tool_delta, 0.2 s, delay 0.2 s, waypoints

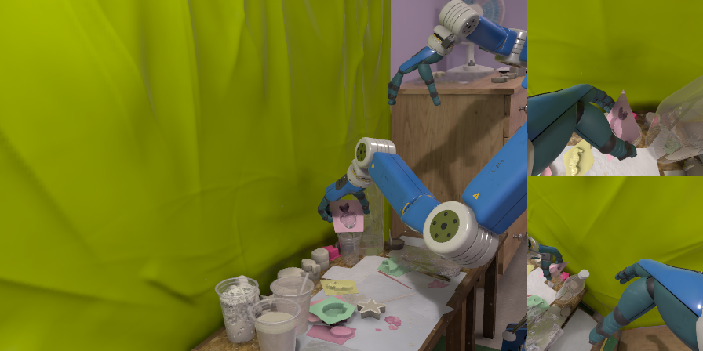R 372 187 1390, 0 100 0, -82 0 58, 96, tips 15 -12 123, 21 106 124, 4 106 125. L 182 448 1307, 26 86 45, 96 -16 -24, 78, tips 15 0 124, 21 -93 125, 4 -92 125. Camera 593, -2 25 97, 100 7 0

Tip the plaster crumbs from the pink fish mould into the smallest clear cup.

R501500499500500500500 L515498509494516501486t501496501i500502500m500501500
